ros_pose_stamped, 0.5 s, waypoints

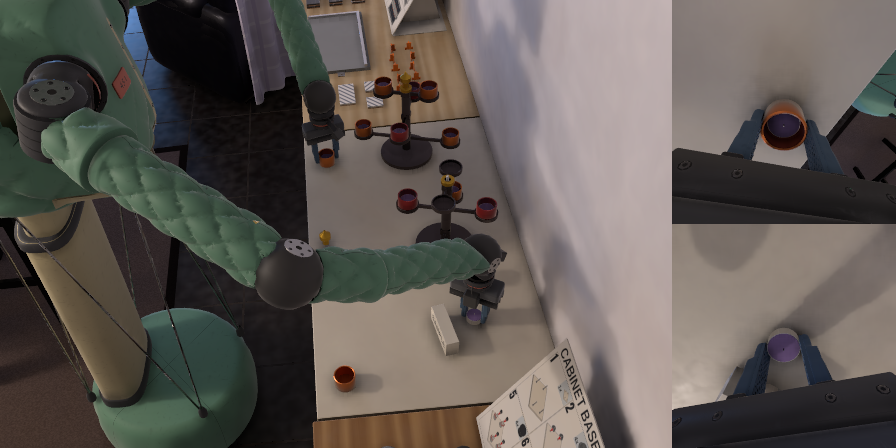R 903 -351 21, 0 0 -100, 85 -53 0, 36. L 589 252 26, 0 0 -100, -97 -26 0, 47. Base. Camera 634 -1354 1397, -2 70 -72, 100 -6 -8
right_pose: {position: {x: 0.9028, y: -0.3508, z: 0.0206}, orientation: {x: -0.874, y: -0.486, z: 0.000, w: 0.001}}
right_gripper: {position: 0.0356}
left_pose: {position: {x: 0.5889, y: 0.2518, z: 0.0256}, orientation: {x: 0.794, y: -0.608, z: -0.001, w: 0.000}}
left_gripper: {position: 0.0470}
base: {forward: 0.0000, left: 0.0000, turn_left: 0.000}

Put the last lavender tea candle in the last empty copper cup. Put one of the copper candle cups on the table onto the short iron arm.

right_pose: {position: {x: 0.8993, y: -0.3516, z: 0.0432}, orientation: {x: -0.874, y: -0.487, z: -0.001, w: 0.001}}
right_gripper: {position: 0.0004}
left_pose: {position: {x: 0.5891, y: 0.2518, z: 0.0256}, orientation: {x: 0.794, y: -0.608, z: -0.001, w: 0.001}}
left_gripper: {position: 0.0370}
